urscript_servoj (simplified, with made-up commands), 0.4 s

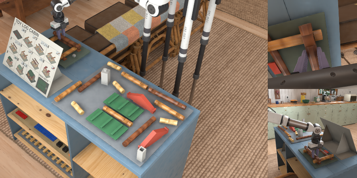R joints 90 98 -110 78 -77 73 71, 595 -482 53, 0 2 -100, -100 -5 0, 25. Torso joints 650. Base. Camera 1653 1036 1360, -55 -46 -70, -67 74 5
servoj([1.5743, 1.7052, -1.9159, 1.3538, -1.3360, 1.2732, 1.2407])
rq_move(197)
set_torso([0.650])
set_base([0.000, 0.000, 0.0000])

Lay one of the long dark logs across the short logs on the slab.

servoj([1.5712, 1.6946, -1.9231, 1.3489, -1.3428, 1.2643, 1.2397])
rq_move(255)
set_base([0.000, 0.000, 0.0003])
